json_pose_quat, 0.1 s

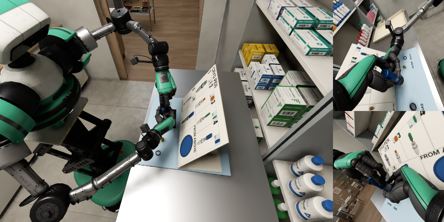R 502 68 164, -29 96 -7, 96 29 1, 10, tips 15 29 124, 15 63 125, 6 45 63, -10 43 56, -22 42 51. L 499 73 202, -1 0 -100, -36 93 1, 21, tips 15 -28 124, 24 -65 125, 6 -65 125, -10 -43 56, -22 -41 51. Base. Camera 591 -394 704, -11 63 -77, 99 13 -3
{"right": {"position": [0.502, 0.068, 0.164], "rotation": [0.545, -0.435, -0.589, -0.409], "gripper": 0.010, "thumb": [0.015, 0.029, 0.124], "index": [0.015, 0.063, 0.125], "middle": [0.006, 0.045, 0.063], "ring": [-0.010, 0.043, 0.056], "little": [-0.022, 0.042, 0.051]}, "left": {"position": [0.499, 0.073, 0.202], "rotation": [0.004, 0.184, -0.983, -0.002], "gripper": 0.021, "thumb": [0.015, -0.028, 0.124], "index": [0.024, -0.065, 0.125], "middle": [0.006, -0.065, 0.125], "ring": [-0.010, -0.043, 0.056], "little": [-0.022, -0.041, 0.051]}, "base": [0.000, 0.000, 0.000]}

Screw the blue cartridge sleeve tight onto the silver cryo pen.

{"right": {"rotation": [0.545, -0.434, -0.589, -0.408], "gripper": 0.000, "thumb": [0.015, 0.049, 0.118], "index": [0.019, 0.044, 0.118], "ring": [-0.010, 0.042, 0.056], "little": [-0.021, 0.041, 0.051]}, "left": {"position": [0.499, 0.073, 0.203], "rotation": [0.000, -0.051, -0.999, -0.003], "gripper": 0.006, "thumb": [0.016, -0.046, 0.119], "index": [0.023, -0.057, 0.123], "middle": [0.006, -0.056, 0.122], "ring": [-0.010, -0.044, 0.056], "little": [-0.021, -0.041, 0.051]}}
